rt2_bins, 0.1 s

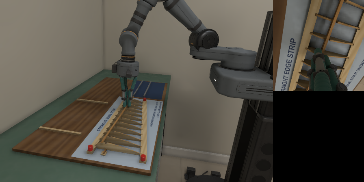R 534 111 852, 0 7 -100, -50 -86 -6, 10. Base. Camera 331 940 1224, 18 -92 -34, -98 -20 4

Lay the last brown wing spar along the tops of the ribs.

0 127 128 129 127 128 128 240 128 128 128
